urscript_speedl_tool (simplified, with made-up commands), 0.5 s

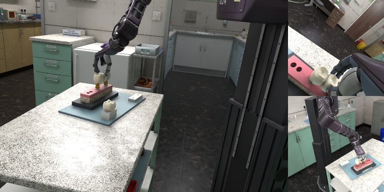R -149 240 950, 0 100 0, -91 0 40, 23, tips 12 21 104, 20 55 105, 5 56 105, -9 36 47, -18 35 43. Base. Camera 360, 3 32 95, 100 -8 0

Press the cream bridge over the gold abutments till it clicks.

speedl(in_tool([0.000, 0.001, 0.030, -0.01, 0.00, 0.02]), a=5)
rq_move(230)
set_thumb([0.002, 0.001, 0.001])
set_index([0.000, 0.000, 0.000])
set_middle([0.000, 0.000, 0.000])
set_ring([0.000, 0.000, 0.000])
set_little([0.000, 0.000, 0.000])
set_base([0.000, 0.000, 0.000])
